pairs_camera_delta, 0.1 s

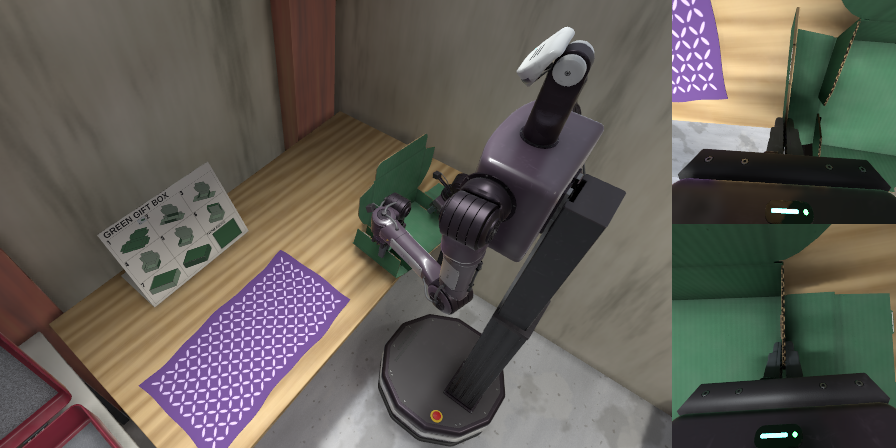R 373 -56 1707, -32 38 87, 68 -54 49, 5. L 156 97 1463, -14 72 67, 70 -41 59, 2. Base. Camera 2073, 1 -64 -77

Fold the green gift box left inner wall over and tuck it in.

R: position x=+3 y=+8 z=+8 rotation rx=+0.3 ry=+1.1 rz=-1.0 grip=-1 | L: position x=+10 y=-12 z=+3 rotation rx=-0.9 ry=-0.5 rz=+0.4 grip=-2 | base forward=+0 left=+0 turn_left=+0.0
